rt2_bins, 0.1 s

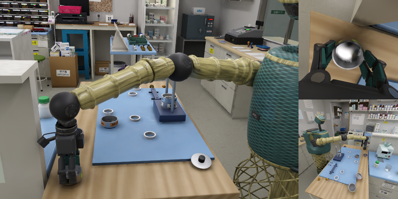R 963 202 33, 0 0 -100, -4 -100 0, 75. Base. Camera 847 945 581, -17 -91 -37, -99 17 4

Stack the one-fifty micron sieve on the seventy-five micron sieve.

0 127 128 129 128 128 128 103 128 128 128
